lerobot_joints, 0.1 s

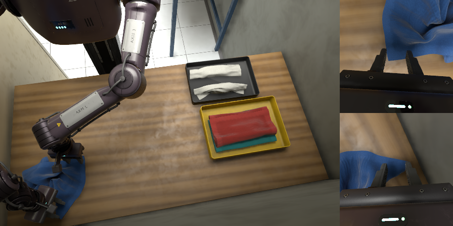R joints 79 30 -106 58 -47 4 53, 657 -204 62, 27 19 -94, 90 -39 18, 37. L joints 71 -13 -101 57 -67 -25 147, 483 -142 53, 24 -3 -97, -18 -98 -1, 41. Torso joints 804. Base. Camera 664 185 1012, -32 8 -94, 16 99 3
{"right_j1.pos": 78.7, "right_j2.pos": 30.1, "right_j3.pos": -106.1, "right_j4.pos": 58.0, "right_j5.pos": -46.8, "right_j6.pos": 4.2, "right_j7.pos": 53.0, "right_grip.pos": 34, "left_j1.pos": 71.3, "left_j2.pos": -13.0, "left_j3.pos": -100.7, "left_j4.pos": 57.1, "left_j5.pos": -67.5, "left_j6.pos": -24.7, "left_j7.pos": 147.4, "left_grip.pos": 37, "t1.pos": 803.8, "forward.pos": 0.0, "left.pos": 0.0, "turn_left.pos": 0.0}

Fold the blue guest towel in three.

{"right_j1.pos": 76.2, "right_j2.pos": 28.3, "right_j3.pos": -103.5, "right_j4.pos": 52.7, "right_j5.pos": -47.8, "right_j6.pos": 6.7, "right_j7.pos": 57.4, "right_grip.pos": 34, "left_j1.pos": 70.1, "left_j2.pos": -14.2, "left_j3.pos": -101.0, "left_j4.pos": 54.8, "left_j5.pos": -66.7, "left_j6.pos": -25.7, "left_j7.pos": 148.6, "left_grip.pos": 37, "t1.pos": 804.0, "forward.pos": 0.0, "left.pos": 0.1, "turn_left.pos": 0.0}
